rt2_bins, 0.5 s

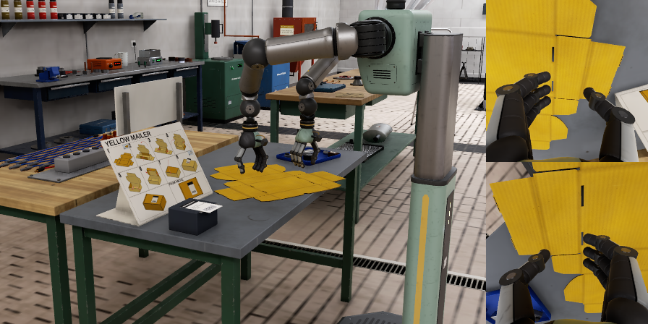R 438 -168 68, 0 0 -100, 46 89 0, 53, tips 0 -37 145, 23 34 146, 0 34 146, -23 34 146. L 545 120 92, -1 0 -100, 45 89 -1, 52, tips 0 36 145, 23 -34 146, 0 -34 146, -23 -34 146. Base. Camera -503 2035 661, 48 -85 -24, -87 -49 0

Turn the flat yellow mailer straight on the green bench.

0 131 126 96 129 130 127 148 128 128 128 128 128 128 128 128 128 128 128 128 155 112 78 128 128 128 149 128 128 128 128 128 128 128 128 128 128 128 128 128 128 128
